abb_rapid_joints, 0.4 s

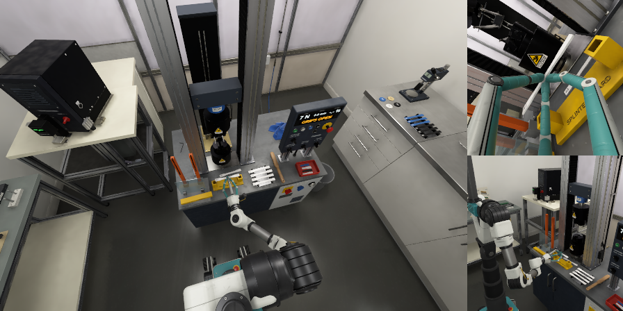R joints -1 22 -40 79 -95 -39 -58, 597 -127 103, 99 -2 -11, -11 0 -99, 0, tips 0 -7 198, 4 3 199, -4 3 199. Torso joints 432. Base. Head -15 57. Camera 47 -25 1245, 53 -14 -84, -26 -97 0
MoveAbsJ [-0.6,21.6,-39.8,79.5,-94.9,-38.8,-58.3], vmax, fine, tool0;
g_MoveTo 0.0;
Set_thumb [0.0,-7.2,198.5];
Set_index [3.5,2.8,198.6];
Set_middle [-3.6,2.8,198.6];
Set_torso [432.4];
Set_base [0.0,0.0,0.0];
Set_head [-15.0,56.9];

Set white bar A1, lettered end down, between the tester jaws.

MoveAbsJ [-0.4,20.9,-39.0,80.2,-94.4,-38.7,-66.0], vmax, fine, tool0;
g_MoveTo 42.8;
Set_thumb [0.0,20.0,186.5];
Set_index [-27.1,-16.3,179.6];
Set_middle [27.1,-16.3,179.6];
Set_base [0.0,0.1,0.0];
Set_head [-15.1,56.8];
